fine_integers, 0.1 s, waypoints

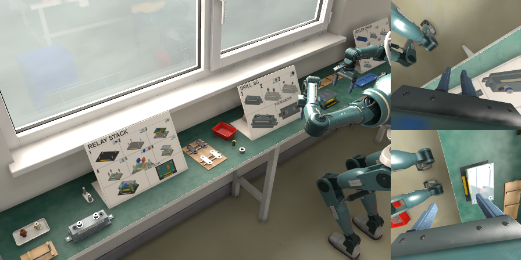R 361 -59 151, 1 0 -100, 100 1 1, 93. L 304 320 130, 0 0 -100, 72 69 0, 24. Base. Camera -602 1675 1229, 64 -46 -61, -58 -81 0
36091,-5892,15055,22050,22338,152,9276,30407,32021,12991,-12320,-28898,43,2376,0,0,0

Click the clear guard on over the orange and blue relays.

36068,-5903,14807,21941,22411,163,9276,30411,31927,12960,-12461,-28853,22,2376,-1,-17,-1
